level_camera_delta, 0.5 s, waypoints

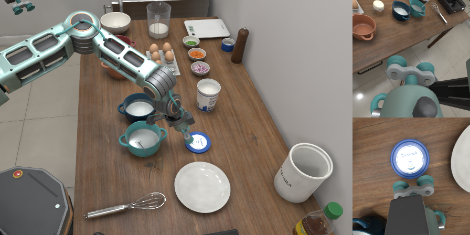R 84 784 612, 40 91 9, 24 -1 -97, 40. L -507 541 955, 61 61 -51, -55 -14 -82, 40. Camera 844, 4 75 66, 100 -6 0

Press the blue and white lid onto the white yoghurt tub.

R522555513495499521460 L501500500
